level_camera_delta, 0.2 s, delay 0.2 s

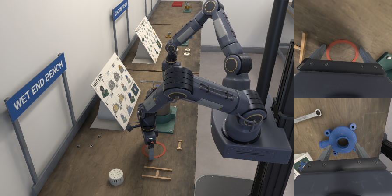R 128 808 1543, 0 100 0, 96 0 -28, 76. L -19 876 979, -1 100 0, -20 0 98, 110. Base. Camera 888, -2 52 85, 100 3 0

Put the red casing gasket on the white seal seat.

R500500500 L512502502500500500500 B500500500
